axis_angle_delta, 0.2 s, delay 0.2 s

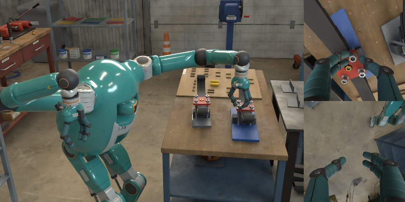R 267 -460 233, 0 0 -100, 0 100 0, 40, tips 0 -29 145, 12 28 146, -12 28 146. L 586 321 126, 0 0 -100, -99 12 0, 22, tips 0 19 145, 12 -19 146, -12 -21 146. Base. Camera 1116 -1247 886, -50 76 -41, 84 54 -4

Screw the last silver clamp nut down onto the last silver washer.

right position: 0.0 0.0 0.0; gripper: 4.1; thumb: 0.0 0.0 0.0; index: 0.0 0.0 0.0; middle: 0.0 0.0 0.0
left position: 0.0 -0.2 0.0; rotation: 0.01 0.00 1.00 51.1; gripper: 2.2; thumb: 0.0 0.1 0.0; index: 0.0 0.0 0.1; middle: 0.0 0.2 0.0
base: 0.0 0.0 0.0
